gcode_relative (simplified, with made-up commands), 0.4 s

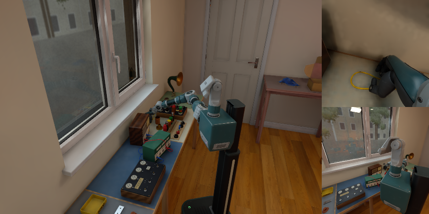R 389 -694 2, 17 16 -97, 68 -73 0, 11, tips 18 29 107, 17 66 108, 6 43 74, -10 40 66, -22 39 60. Base. Camera 613 1135 1084, -17 -88 -45, -98 20 -1

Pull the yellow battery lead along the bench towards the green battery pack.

G91 G1 X-0.8 Y0.5 Z-9.0 A0.0 B0.0 C0.0 S11.2
